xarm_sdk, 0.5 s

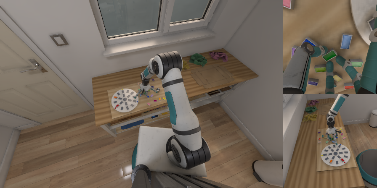R 578 208 27, 0 -1 -100, 92 38 -1, 28, tips 0 -22 147, 112 -36 129, 13 18 146, -13 18 146, -113 -37 129. Camera 13 195 886, 54 5 -84, 9 -100 0
arm.set_servo_cartesian([577.9, 207.5, 27.1, -179.6, 0.2, 112.4])
arm.set_gripper_position(153)
arm.move_thumb(0.0, -22.1, 146.6)
arm.move_index(112.4, -36.3, 129.3)
arm.move_middle(13.0, 17.9, 146.4)
arm.move_ring(-13.3, 18.1, 146.3)
arm.move_little(-113.0, -36.5, 129.0)

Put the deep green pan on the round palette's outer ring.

arm.set_servo_cartesian([577.5, 207.2, 24.7, -179.7, 0.2, 112.4])
arm.set_gripper_position(103)
arm.move_thumb(0.0, -16.9, 146.6)
arm.move_index(112.5, -36.3, 129.2)
arm.move_middle(10.0, 13.9, 146.4)
arm.move_ring(-10.3, 14.2, 146.3)
arm.move_little(-112.5, -36.6, 129.5)
